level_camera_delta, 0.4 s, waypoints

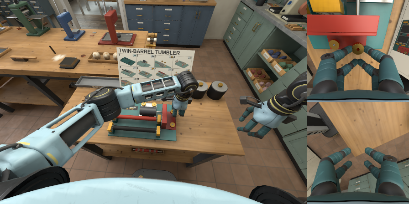R 360 405 175, 0 100 1, 53 0 85, 30, tips 18 -23 131, 19 23 131, -19 23 131, -19 -23 131. L 125 519 307, -1 100 1, 8 -1 100, 20, tips 18 18 131, 19 -18 130, -19 -6 130, -19 6 130. Base. Camera 581, 0 81 58, 100 0 0

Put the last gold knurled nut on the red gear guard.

R500500500500500500499t500500500i500499500m500499499r500500500 L500510500500500500485t500491497i500514495m500511495r500489495 B500500500
